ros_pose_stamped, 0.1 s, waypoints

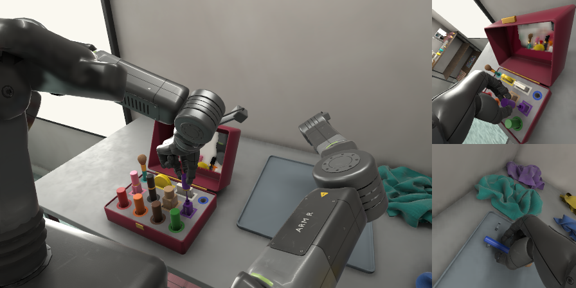R 722 -404 26, 21 -1 -98, -4 -100 0, 13, tips 15 27 125, 15 66 126, 6 44 74, -10 40 66, -22 39 60. L 427 -23 164, -4 -2 -100, -59 -80 3, 12, tips 15 -32 124, 24 -57 125, 6 -60 125, -10 -43 56, -22 -42 51. Base. Camera -7 -254 559, 80 29 -53, 34 -94 0
right_pose: {position: {x: 0.7222, y: -0.4044, z: 0.0264}, orientation: {x: 0.994, y: -0.020, z: 0.104, w: 0.002}}
right_gripper: {position: 0.0128}
right_thumb: {thumb_x: 0.0147, thumb_y: 0.0270, thumb_z: 0.1246}
right_index: {index_x: 0.0151, index_y: 0.0659, index_z: 0.1255}
right_middle: {middle_x: 0.0065, middle_y: 0.0438, middle_z: 0.0742}
right_ring: {ring_x: -0.0099, ring_y: 0.0402, ring_z: 0.0660}
right_little: {little_x: -0.0215, little_y: 0.0393, little_z: 0.0597}
left_pose: {position: {x: 0.4268, y: -0.0228, z: 0.1645}, orientation: {x: 0.949, y: -0.313, z: -0.014, w: 0.013}}
left_gripper: {position: 0.0118}
left_thumb: {thumb_x: 0.0148, thumb_y: -0.0318, thumb_z: 0.1244}
left_index: {index_x: 0.0237, index_y: -0.0573, index_z: 0.1255}
left_middle: {middle_x: 0.0063, middle_y: -0.0599, middle_z: 0.1252}
left_ring: {ring_x: -0.0100, ring_y: -0.0431, ring_z: 0.0559}
left_little: {little_x: -0.0218, little_y: -0.0418, little_z: 0.0512}
base: {forward: 0.0000, left: 0.0000, turn_left: 0.000}

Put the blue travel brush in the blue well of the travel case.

right_pose: {position: {x: 0.7214, y: -0.4050, z: 0.0266}, orientation: {x: 0.994, y: -0.024, z: 0.104, w: 0.001}}
right_gripper: {position: 0.0129}
right_thumb: {thumb_x: 0.0144, thumb_y: 0.0270, thumb_z: 0.1247}
right_index: {index_x: 0.0148, index_y: 0.0661, index_z: 0.1256}
right_middle: {middle_x: 0.0064, middle_y: 0.0441, middle_z: 0.0739}
right_ring: {ring_x: -0.0100, ring_y: 0.0402, ring_z: 0.0661}
right_little: {little_x: -0.0213, little_y: 0.0394, little_z: 0.0597}
left_pose: {position: {x: 0.4265, y: -0.0232, z: 0.1585}, orientation: {x: 0.949, y: -0.313, z: -0.009, w: 0.018}}
left_gripper: {position: 0.0000}
left_thumb: {thumb_x: 0.0158, thumb_y: -0.0437, thumb_z: 0.1212}
left_index: {index_x: 0.0227, index_y: -0.0522, index_z: 0.1235}
left_middle: {middle_x: 0.0062, middle_y: -0.0535, middle_z: 0.1224}
left_ring: {ring_x: -0.0104, ring_y: -0.0427, ring_z: 0.0558}
left_little: {little_x: -0.0212, little_y: -0.0410, little_z: 0.0518}
base: {forward: -0.0002, left: -0.0004, turn_left: 0.000}
